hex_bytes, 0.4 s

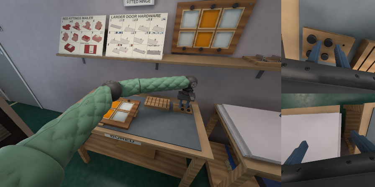R 594 280 276, 0 100 0, -99 0 10, 110. L 321 512 616, 0 100 1, -96 0 27, 34. Base. Head 6 32. Camera 566, 0 54 84, 100 1 0

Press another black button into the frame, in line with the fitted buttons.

8008008008008008000008048018B67FD8087FFB1B800800800800800
